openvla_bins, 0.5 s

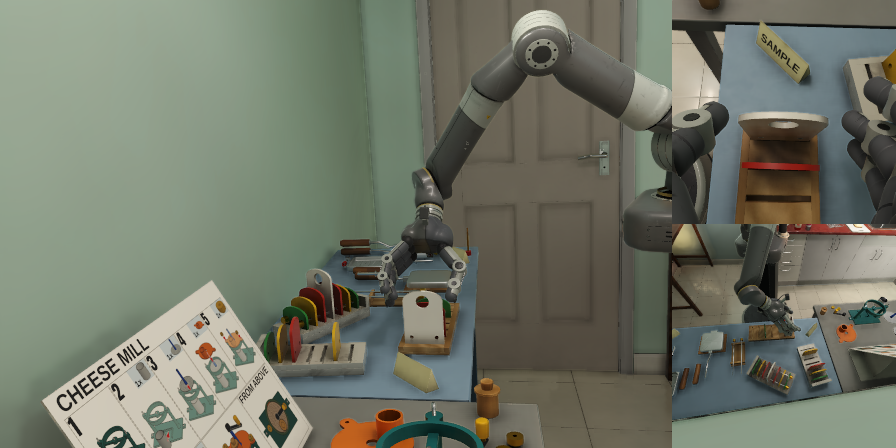R 180 141 1350, -15 84 -53, -96 1 28, 97, tips 0 -59 176, 30 73 178, 0 61 178, -30 73 178. Base. Camera 1395, -8 -98 -20

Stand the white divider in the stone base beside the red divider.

130 149 132 128 128 128 163 128 128 128 128 128 128 128 128 128 128 128 128 128 128 128
